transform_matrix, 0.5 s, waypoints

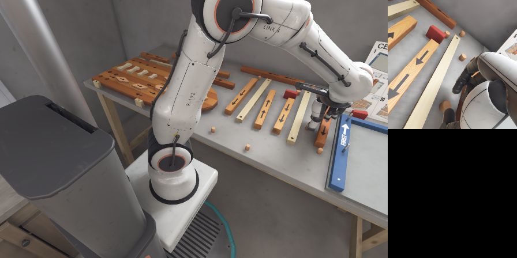R 541 -331 895, 1 0 -100, 100 -1 1, 19, tips 24 38 155, 24 95 156, 9 62 105, -14 57 94, -30 55 85. Base. Camera -196 -256 1409, 60 41 -69, 55 -83 -1
matrix: 0.007 1.000 0.010 0.541 1.000 -0.007 -0.004 -0.331 -0.004 0.010 -1.000 0.895; gripper: 0.019; thumb: 0.024 0.038 0.155; index: 0.024 0.095 0.156; middle: 0.009 0.062 0.105; ring: -0.014 0.057 0.094; little: -0.030 0.055 0.085
base: 0.000 0.000 0.000

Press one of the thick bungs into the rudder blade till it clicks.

matrix: 0.006 1.000 0.010 0.541 1.000 -0.006 -0.004 -0.331 -0.004 0.010 -1.000 0.873; gripper: 0.010; thumb: 0.024 0.043 0.155; index: 0.025 0.086 0.157; little: -0.030 0.056 0.085
